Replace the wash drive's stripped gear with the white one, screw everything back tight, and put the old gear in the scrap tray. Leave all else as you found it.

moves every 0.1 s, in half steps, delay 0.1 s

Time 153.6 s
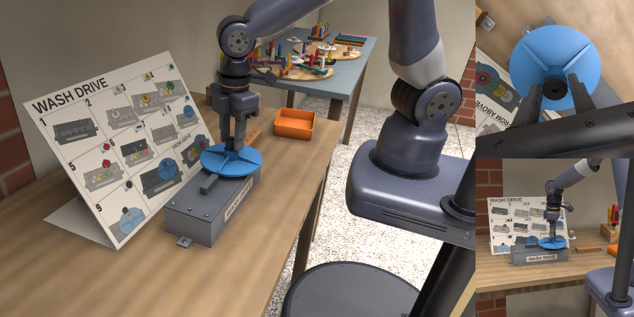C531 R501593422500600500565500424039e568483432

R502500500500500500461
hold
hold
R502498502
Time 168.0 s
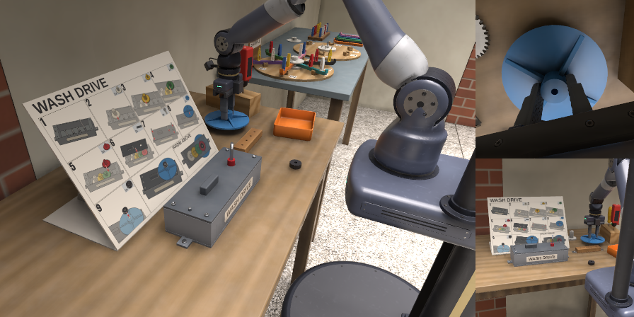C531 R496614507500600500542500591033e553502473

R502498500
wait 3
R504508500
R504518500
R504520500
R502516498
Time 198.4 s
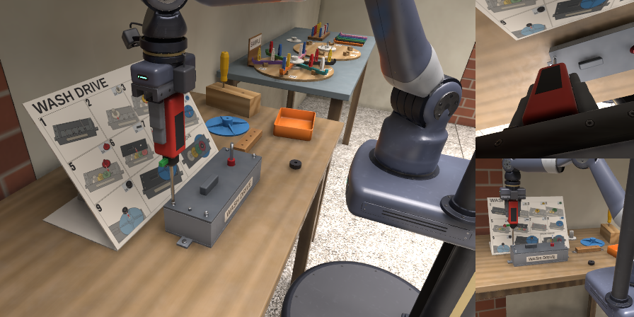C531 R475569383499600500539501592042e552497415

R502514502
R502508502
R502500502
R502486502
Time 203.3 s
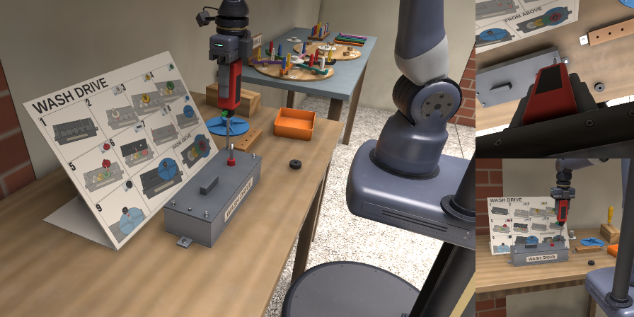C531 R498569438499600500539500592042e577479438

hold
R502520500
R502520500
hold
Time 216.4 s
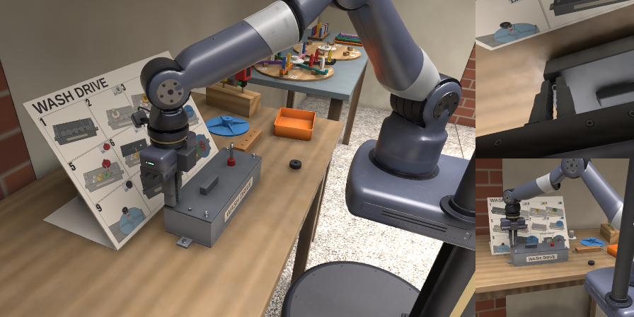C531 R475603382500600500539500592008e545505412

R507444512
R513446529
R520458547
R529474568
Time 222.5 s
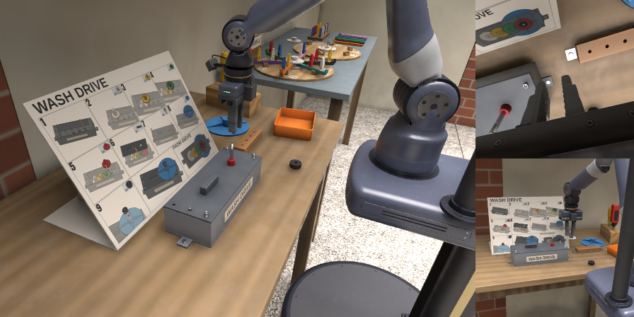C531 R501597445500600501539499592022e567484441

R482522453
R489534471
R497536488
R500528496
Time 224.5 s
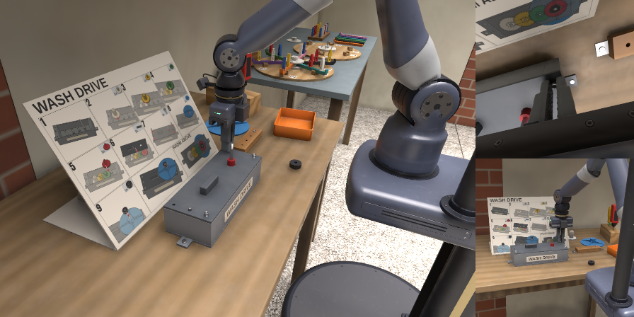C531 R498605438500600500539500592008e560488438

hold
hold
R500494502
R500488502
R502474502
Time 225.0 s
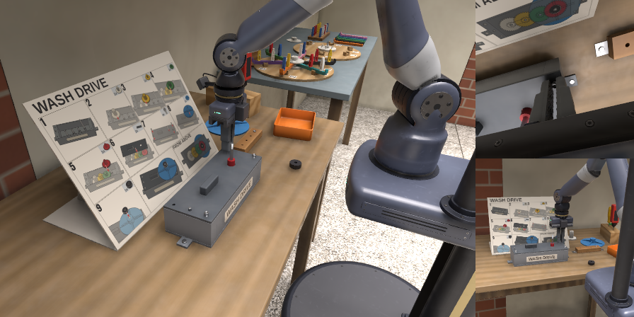C531 R498604438500600500539500592008e560488438

R504462504
R507456512
R511458527
R518472547
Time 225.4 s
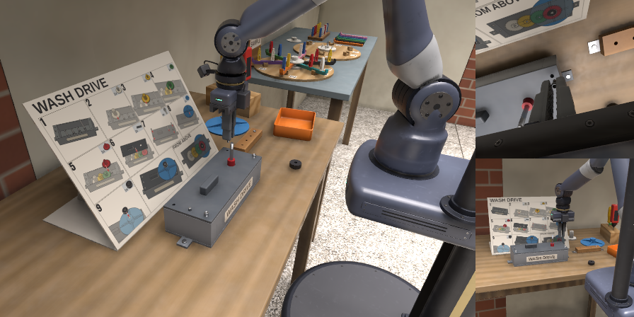C531 R499595441500600500539500592008e566484439

R527492563
R534514582
R537532596
R539542602
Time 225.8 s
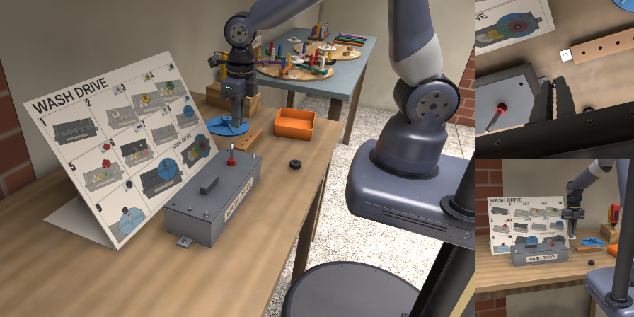C531 R506598458500600500539501592008e569484446

R539546598
R534542586
R528534572
R519524551
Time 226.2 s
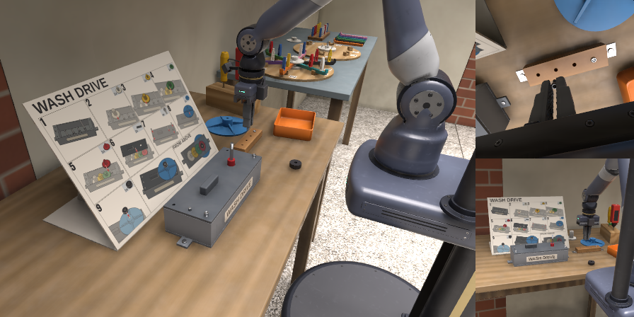C531 R513607477500600500539500592008e566486455

R514516533
R507508516
R504500506
R502498500
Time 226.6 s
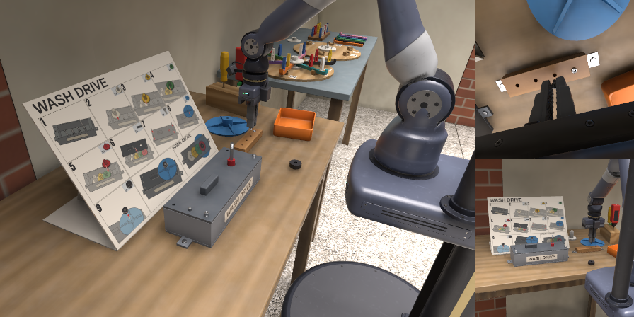C531 R515609482500600500539500592008e566487458

hold
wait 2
R500510500
R500520500
R502520500
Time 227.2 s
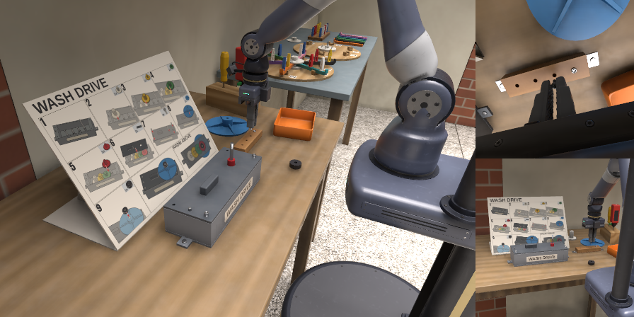C531 R514611482500600500539500592008e564488459

R502514500
R502510500
R502510500
R502514500
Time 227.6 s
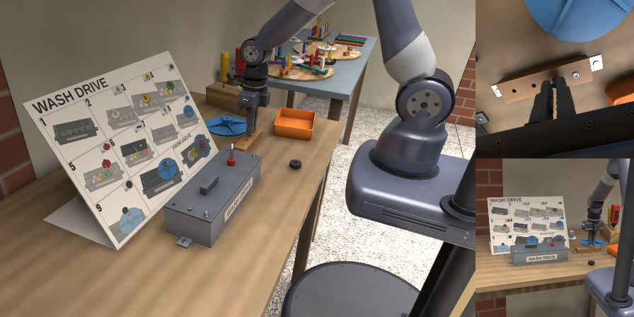C531 R515614482500600500539500592008e563489459

R500516500
hold
hold
hold
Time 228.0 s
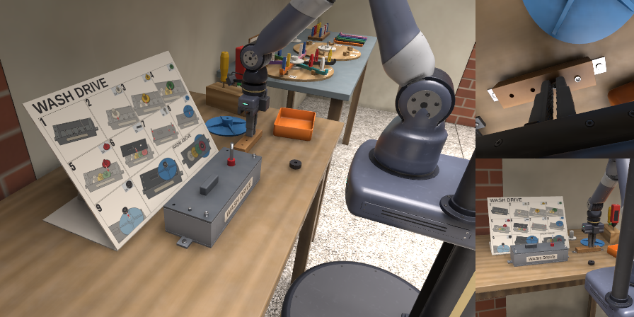C531 R514616482500600500539500592008e561491460

R502500500
R502500500500500500514
hold
hold
hold
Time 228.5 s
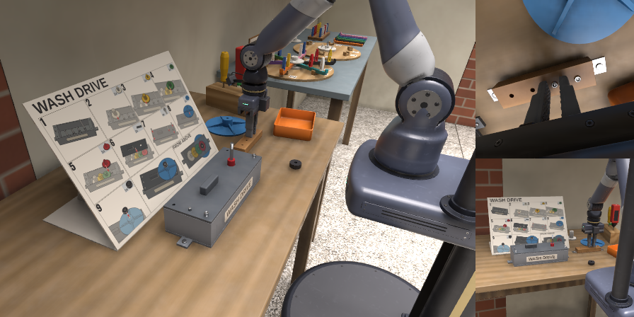C531 R514616482500600500539500592022e561491460

R502496498
R502478496
R502460492
R501452478
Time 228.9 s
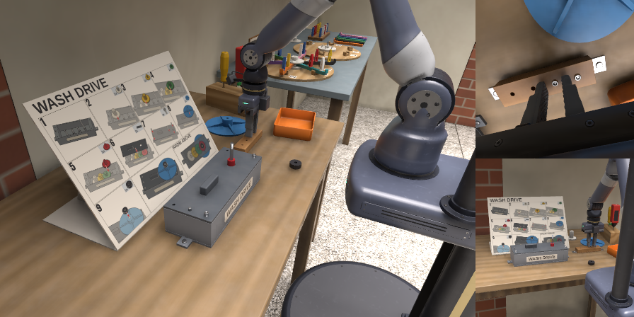C531 R515613481500600500539500592022e564488458

R500456458
R500464430
R501474408
R498482390
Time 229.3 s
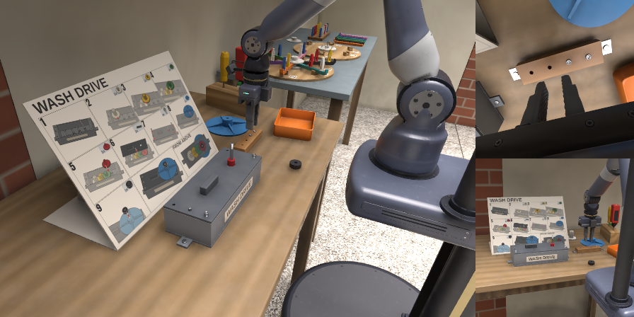C531 R514605469500600500539500592022e570483449

R494484380
R490486375
R486486373
R482486375
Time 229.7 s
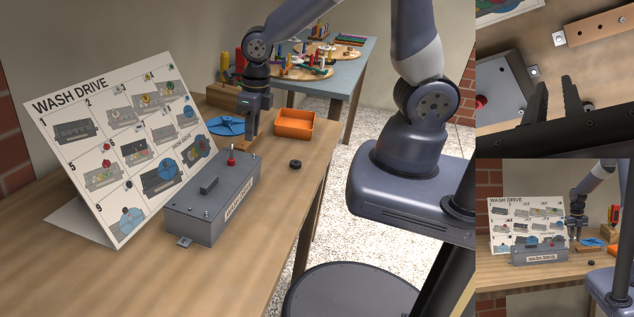C531 R513601443500600501539499592022e571482438

R476486375
R470486376
R464486378
R460486382
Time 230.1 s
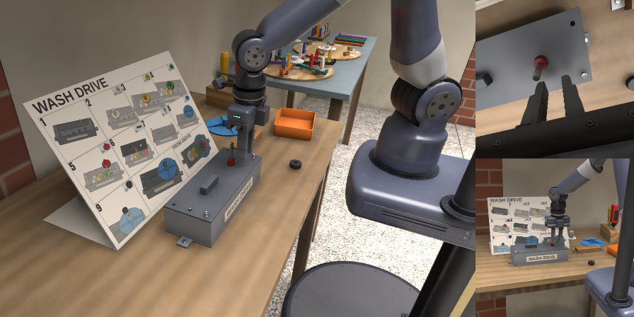C531 R508599418500600501539499592022e569483430

R458486384
R456488388
R457490398
R462500412
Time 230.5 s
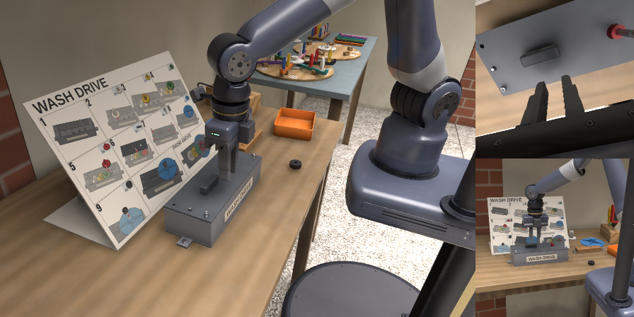C531 R498596390500600501539499592022e561490416

R469512432
R478528455
R487538473
R495536488
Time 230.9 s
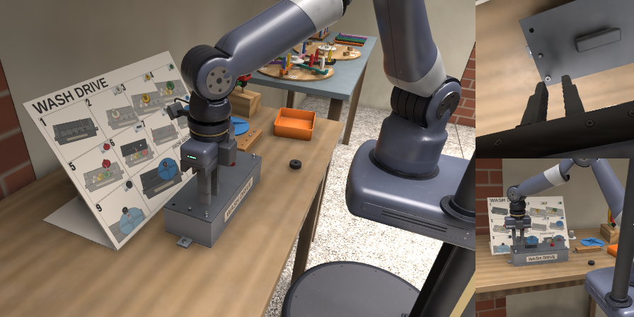C531 R492600376500600501539499592022e555497409

R500526498
R502514502
hold
hold
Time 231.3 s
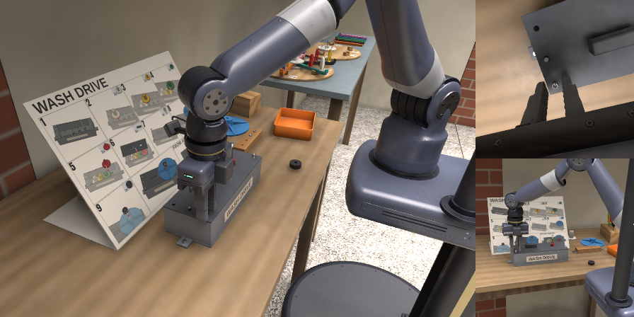C531 R491605375500600500539500592022e553499408

hold
R502498502500500500478
hold
hold
hold
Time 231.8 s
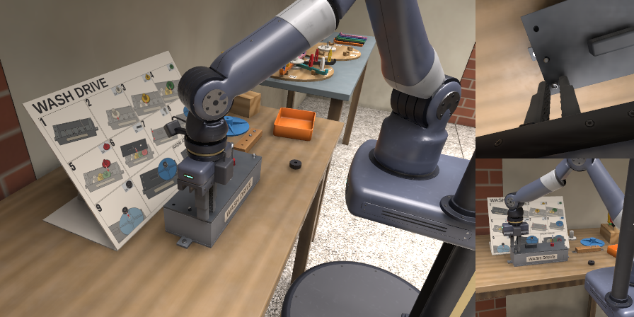C531 R491605375500600500539500592009e553499408

hold
hold
R502496500
R502492500
R502482502
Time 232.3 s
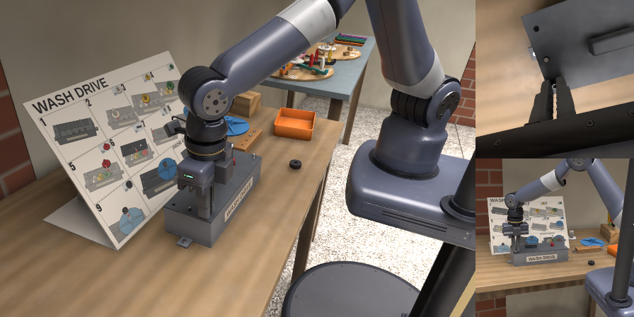C531 R491604375500600500539500592008e553498408

R502470502
R504454508
R507440516
R514438531
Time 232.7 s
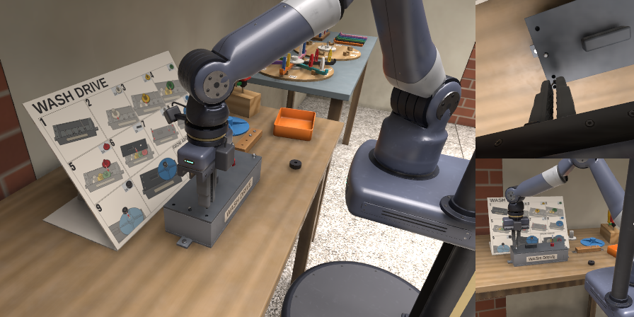C531 R492595377500600500539500592008e557494411

R524448549
R532466570
R541484590
R547502607
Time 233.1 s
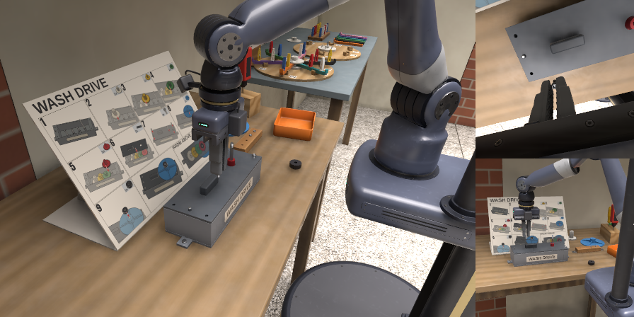C531 R498587391500600500539500592008e566486420

R546516617
R542528620
R538532620
R532534624
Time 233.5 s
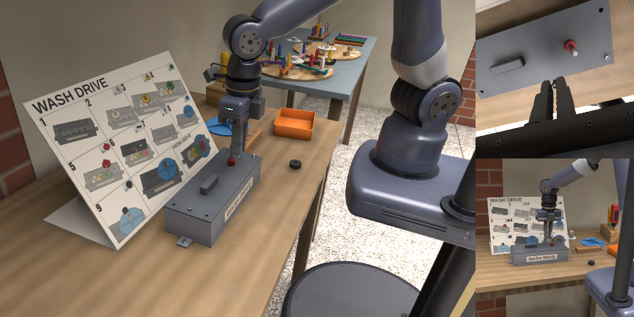C531 R507593417500600500539500592008e572482430

R526536625
R518536625
R514534625
R508534623
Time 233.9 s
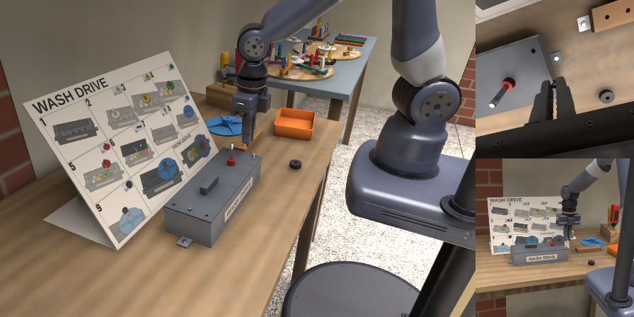C531 R511601444500600499539501592008e571482440

R504532616
R501528604
R500524588
R498518570
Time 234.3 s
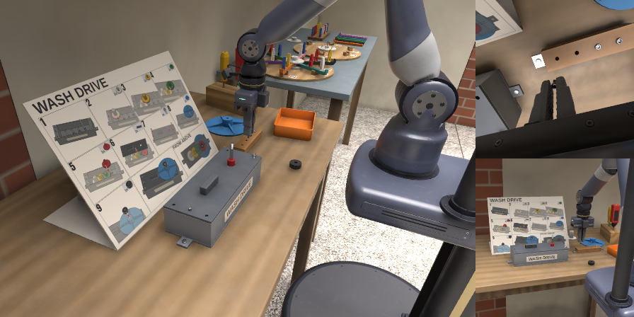C531 R512607467500600500539500592008e566486451

R499512550
R498508530
R499504512500500500500
hold
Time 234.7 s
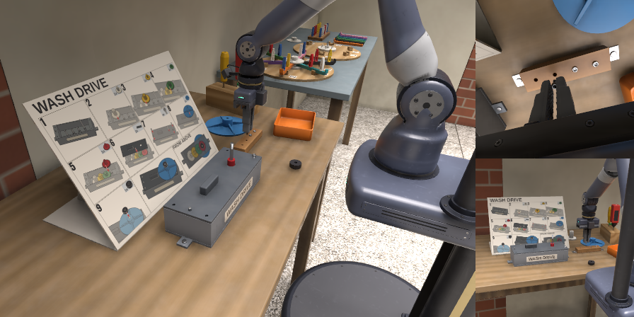C531 R511609474500600500539500592008e564487455

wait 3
R502510500
R500520500
R500520500
R500514500
